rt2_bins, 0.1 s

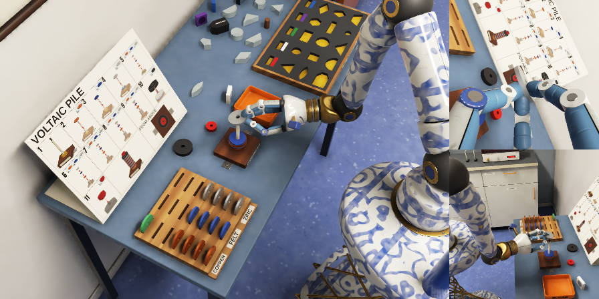R 519 119 152, 68 72 -14, 68 -55 48, 1, tips 0 -8 145, 9 6 146, -6 1 144. Base. Camera -32 725 1171, 42 -40 -82, -69 -72 0

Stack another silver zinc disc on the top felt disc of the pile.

0 130 126 127 130 125 129 253 128 128 128 128 128 128 128 128 128 128 128 128
